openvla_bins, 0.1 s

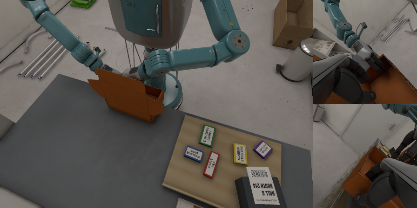R -186 -89 880, 11 56 82, 92 26 -30, 21, tips 15 29 124, 21 64 125, 4 65 125. L -103 -72 770, -10 56 82, 95 30 -9, 30, tips 15 -24 124, 21 -70 126, 4 -69 125. Base. Camera 1499, -3 -53 -85

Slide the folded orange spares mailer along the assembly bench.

128 128 128 128 128 128 56 128 128 128 128 128 128 128 128 128 128 127 128 128 128 128 81 128 128 128 128 128 128 128 128 128 128 128 128
